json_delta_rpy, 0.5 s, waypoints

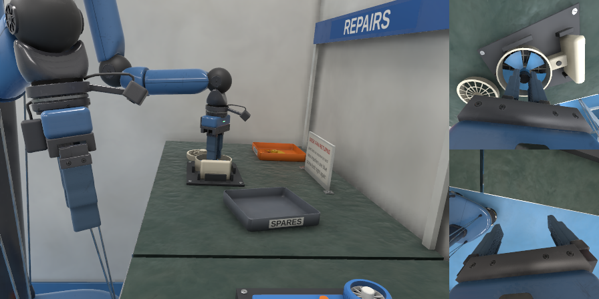R 450 -442 146, 17 -2 -98, 62 -78 12, 94. L 471 222 54, -1 0 -100, -27 -96 0, 21. Base. Camera 700 -825 335, -18 95 -24, 98 20 7

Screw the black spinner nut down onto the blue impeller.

{"left": {"position": {"x": 0.1, "y": 0.0, "z": -0.3}, "rotation": {"roll": -0.5, "pitch": -0.1, "yaw": -35.0}, "grip": 0.00}, "base": {"forward": 0.0, "left": 0.1, "turn_left": 0.0}}
